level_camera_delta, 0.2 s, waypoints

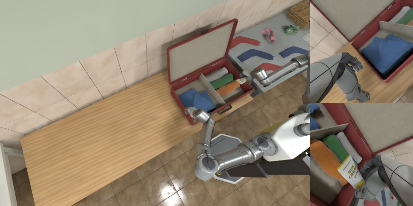R 819 1236 782, 41 91 4, -48 18 86, 39, tips 14 21 134, 25 77 136, 7 75 135, -11 70 132. L 307 1227 418, 7 98 -19, 35 -21 -91, 74, tips 11 -6 134, 24 -96 135, 7 -96 135, -11 -96 131. Base. Camera 1459, 1 92 40, 100 -1 0

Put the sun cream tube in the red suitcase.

R499499499500500500485t500511498i499493499m500497499 L499500499500500500499t500500500i500500500m501500500r500500500 B499489500
